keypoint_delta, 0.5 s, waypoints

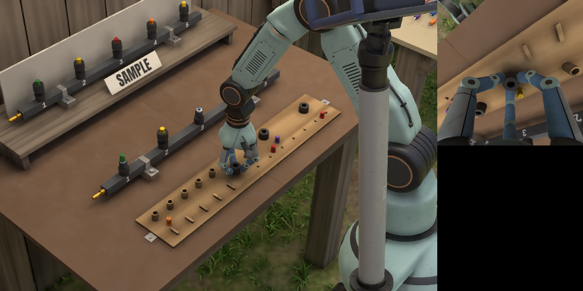R 66 1276 1400, 0 100 0, -97 0 23, 23, tips 0 -19 146, 18 11 145, -16 9 146. Base. Camera 2109, 1 65 76, 100 -2 0

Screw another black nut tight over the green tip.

R385437480484499518515499482t500519490i475485485m525486484 B500500500
